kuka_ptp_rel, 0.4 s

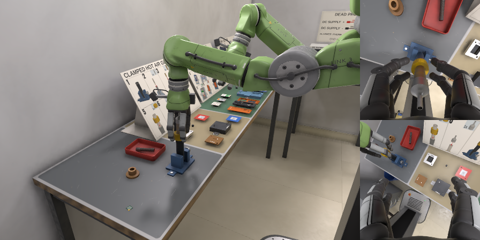R joints 5 -33 56 105 148 139 -155, 431 -137 231, 32 33 -89, 35 -91 -21, 126, tips 18 -74 147, 18 74 147, -18 74 147, -18 -74 147. L joints -13 -10 71 39 137 124 -111, 513 98 124, 0 0 -100, 17 -99 0, 43, tips 18 30 147, 18 -29 146, -18 -29 147, -18 30 146. Torso joints 789. Base. Camera 262 743 492, 33 -85 -42, -94 -35 -3

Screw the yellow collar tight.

R: PTP_REL {A1 -0.05, A2 -0.02, A3 0.01, A4 0.04, A5 -0.03, A6 0.00, A7 0.04}
L: PTP_REL {A1 0.00, A2 -0.58, A3 7.32, A4 -0.77, A5 -6.32, A6 9.83, A7 2.11}
L: GRIP(43.0)
L: SET_thumb({thumb_x -0.1, thumb_y -1.0, thumb_z 0.1})
